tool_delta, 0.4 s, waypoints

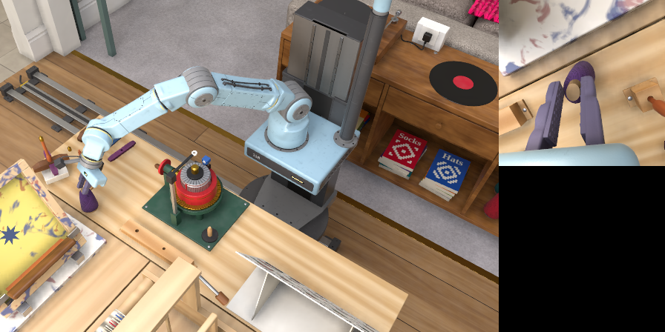R -474 1303 971, -39 86 -32, -65 -1 76, 19. Base. Camera 1423, 3 77 63, 100 -4 0

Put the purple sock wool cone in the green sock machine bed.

R567486364500500500495 B500500500
